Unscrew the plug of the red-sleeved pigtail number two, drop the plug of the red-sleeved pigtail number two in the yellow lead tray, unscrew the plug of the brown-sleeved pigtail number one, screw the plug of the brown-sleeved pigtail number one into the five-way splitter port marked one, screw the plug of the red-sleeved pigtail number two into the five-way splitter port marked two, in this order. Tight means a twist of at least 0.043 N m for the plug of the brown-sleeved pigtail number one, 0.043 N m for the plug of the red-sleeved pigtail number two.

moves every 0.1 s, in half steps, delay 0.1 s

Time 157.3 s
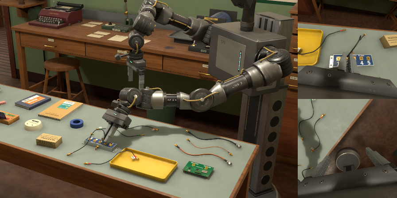C523 R487679701500600500456500590110e503601759 L457706611457568440419501559007e556673653

hold
hold
hold
L502502500500500498510
L502502500500504498508
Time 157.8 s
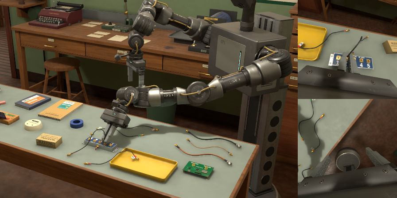C523 R486679701500600500456500590110e503601759 L458706611461568438415499552007e554670655

L500502502500518498500
L497502504500538500500
L497500504500566500500
L498500502500586500500
L498496498500598502500
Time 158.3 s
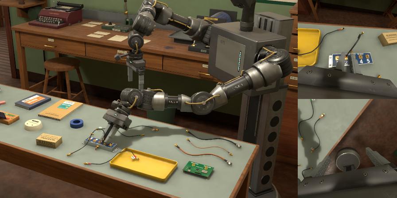C523 R486679701500600500456500590110e503601759 L457707612448569449430500571016e560681648

L498496498500600502500
L502498502500586502500
L501500506500568502485
L499498506500540502500
L499498504502514502500
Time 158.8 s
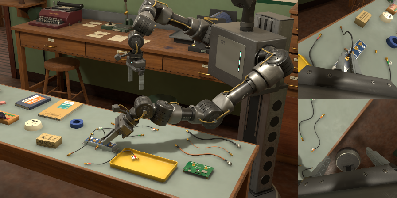C523 R486679701500600500456500590110e503601759 L457707612427568499499500600008e565686642

L500498498502486500500
L500498498500464500500
L499498496500436500500
L501498496502412500500
L500500498504400501500
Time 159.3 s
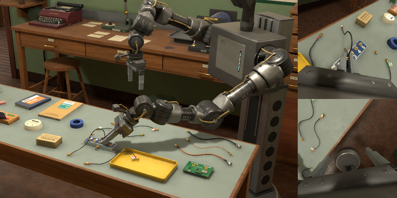C523 R487679701500600500456500590110e503601759 L457707612430568479472501596007e567690645

L500502498504402503500
R500500500 L500500498504416503500
L502500498504436503510
L502500498502462502508
hold
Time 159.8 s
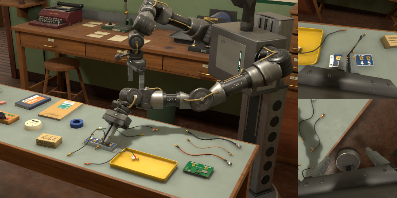C523 R487679701500600500456500590110e503601759 L458707611459568439417500555007e554670656

L500500500502512500500
L498500502502536500500
L497502504502562500500
R500500498 L495500503500582500500
L498498500500596502500
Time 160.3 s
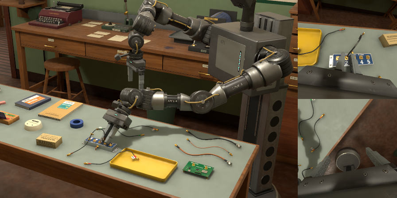C523 R486679701500600500456500590110e503601759 L457707612446569452433499574015e563685647

L500496498498602502500
L502498500498590502500
R500500502 L501500506500572502485
L498502508502544500500
L499498506502520500500
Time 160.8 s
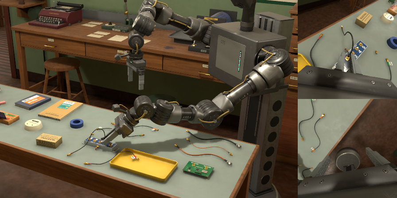C523 R486679701500600500456500590110e503601759 L457707612427568498497500600015e565687643

L499500504500492500500
L500498498500468500500
L499498496500440500500
L499498496502418500500
L500500498502402500500
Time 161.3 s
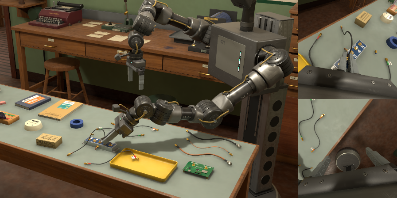C523 R487679701500600500456500590110e503601759 L457707612430569481475501597007e566690645

L500502500504398503500e450428522
L502500498504412503500
L502500498504432503500e442402553
L502498498504458503500
R500500498 L502494498
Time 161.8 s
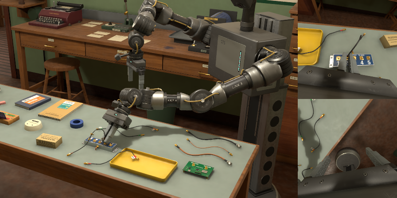C523 R486679701500600500456500590110e503601759 L458707611459568439417500556007e554671654

hold
L500492500
hold
hold
hold
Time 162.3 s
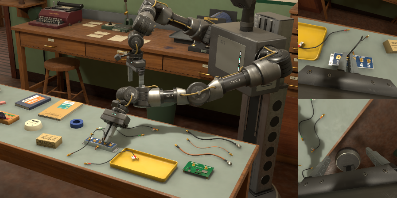C523 R486679700500600500456500590110e503601759 L458707611461569438415499552007e554670655

hold
L500496500
L500498500498500500510
L500500500498500500508
L500500500500504500500
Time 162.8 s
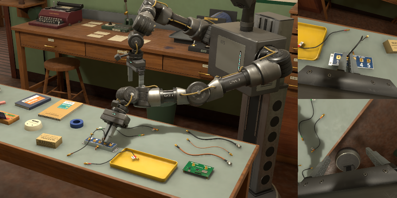C523 R486679701500600500456500590110e503601759 L458706611462568438415500552011e554669655

L500504502500518500500
L500504502500538500500
L498504502500568500500
L498500502500590500500
L500496500500602502500
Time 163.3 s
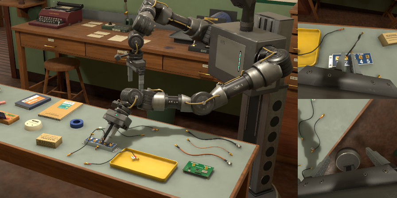C523 R486679701500600500456500590110e503601759 L457707612444569453436500577015e564686646

L500496498500602502500
L502500502500584502500
L501502506500564502485
L499500506500536502500
hold
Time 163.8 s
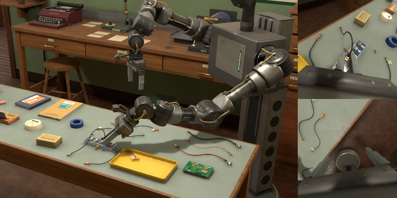C523 R486679700500600500456500590110e503601759 L457707612427568499499500600011e565686642

L500498498502488500500
L500498498502470500500
L501498496500450500500
L501498496500436500500
L500500498502422500500
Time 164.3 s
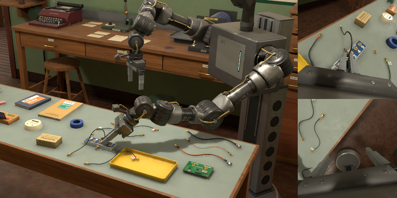C523 R487679701500600500456500590110e503601759 L457707612429568484478501598007e567691644

L500500498504412501500
R500500500 L502502498504412501500
L502502498504422503500
L502500498502438500500
L502500498500454500500
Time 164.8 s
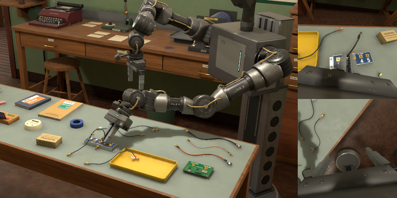C523 R487679701500600500456500590110e503601759 L457707611451568446425499567007e559679649

L502496498500474500500
R500500498 L502492498
hold
hold
hold
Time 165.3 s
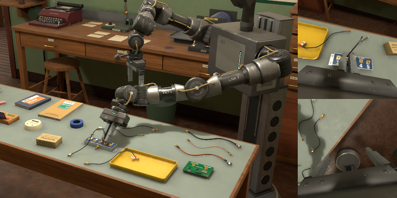C523 R486679700500600500456500590110e503601759 L458706611464568437413499549007e552666657

hold
L502496500
R500500500 L506492499
L513492495
L520496490
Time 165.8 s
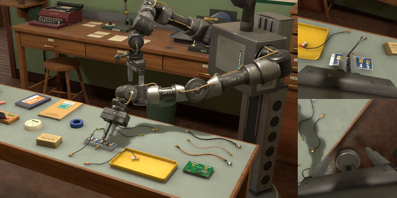C523 R486679701500600500456500590110e503601759 L459705611463568437413499550007e553668656

L523500486
L523502488
L516504491
L509506494
L504506499
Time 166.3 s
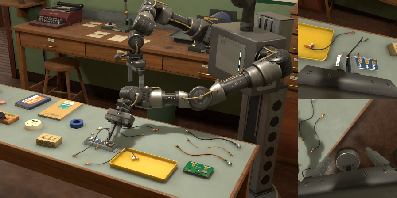C523 R486679700500600500456500590110e503601759 L463705608463568437413499549007e556674652

hold
hold
hold
L500502498500496500500
L502504498500492500500
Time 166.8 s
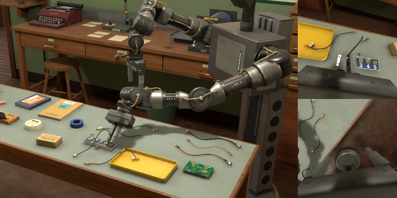C523 R486679701500600500456500590110e503601759 L463706608464568437413499549007e557675652

L502504500500492500500
L500504500500494500500
L500504500500496500500
hold
L500504500500508500500
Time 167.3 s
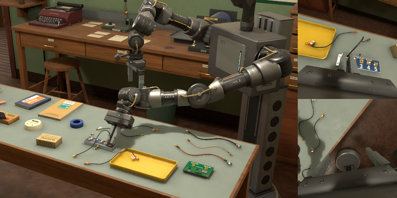C523 R487679701500600500456500590110e503601759 L463706608467568435411499545007e555672654

L500504500500518500500
L500504502500528500500
L500504502500536500500
L498504502500546500500
L497504504500554500500
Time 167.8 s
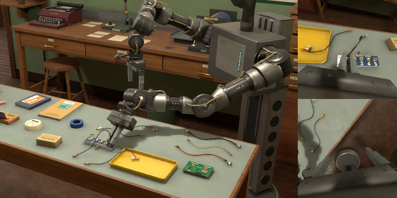C523 R487679700500600500456500590110e503601759 L463707608452568445424499565007e562684647

L497504504498562500500
L497504504498564500500
L500502502498564500500
L500502502496560499500
L500504502496552499500
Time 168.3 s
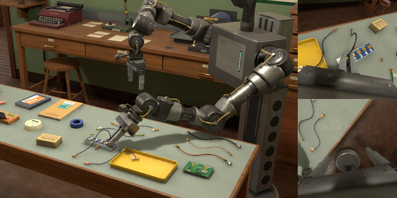C523 R486679701500600500456500590110e503601759 L463707609430568477467498594007e569695647

L500504502496542499500
L500504502498534500500
L500504502498526500500
L500504502498516500500
hold
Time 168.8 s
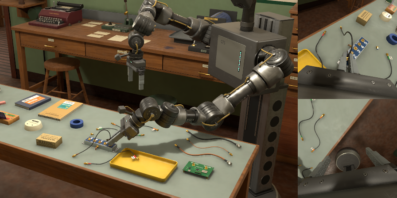C523 R486679701500600500456500590110e503601759 L462707609426567495492499600007e567693648

hold
hold
L500498500
L500494500500500498500
hold
hold
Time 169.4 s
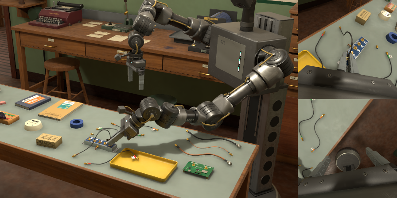C523 R486679700500600500456500590110e503601759 L462707610427568496494500600007e567692647

hold
L502496500
L502498500500500502510
L502498500500500502508
L500498500500496500500
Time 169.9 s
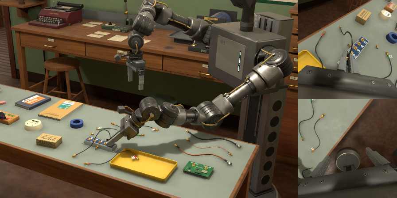C523 R486679700500600500456500590110e503601759 L462706609426568496494500600014e567692647

L500502500502480492500
L500504498503460484500
L501502496503436486500
L501502496501416494500
L502502498500404498500
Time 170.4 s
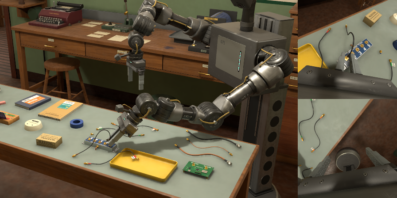C523 R486679701500600500456500590110e503601759 L462707609437573475463499593015e567691645

L505502497500400500500
L505498495500412500500
L505496495500432500485
L505496497500462500500
L504498501500488500500
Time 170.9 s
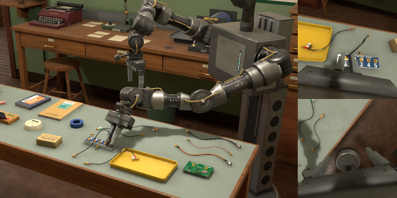C523 R486679701500600500456500590110e503601759 L463707608465573442414499550013e556674650

L500498502500516500500
L499500504500538498500
L496500507500566498500
L496500507498588500500
L498498508498602502500
